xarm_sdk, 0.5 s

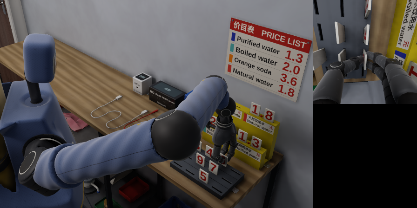R 746 -148 916, 10 7 -99, 82 56 12, 1, tips 0 -13 177, 15 11 178, -15 11 178. Base. Camera 289 -1149 1884, 15 82 -55, 98 -18 -1
arm.set_servo_cartesian([745.9, -147.8, 915.5, 172.9, 0.1, 124.5])
arm.set_gripper_position(7)
arm.move_thumb(0.0, -13.1, 176.7)
arm.move_index(15.2, 10.7, 178.4)
arm.move_middle(-15.2, 10.8, 178.2)
base.move(0.0, 0.0, 0.0)

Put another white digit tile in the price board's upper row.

arm.set_servo_cartesian([745.3, -146.6, 966.5, 172.9, 0.1, 124.5])
arm.set_gripper_position(0)
arm.move_thumb(0.0, 11.9, 162.7)
arm.move_index(15.2, -9.3, 168.4)
arm.move_middle(-15.2, -9.2, 168.2)
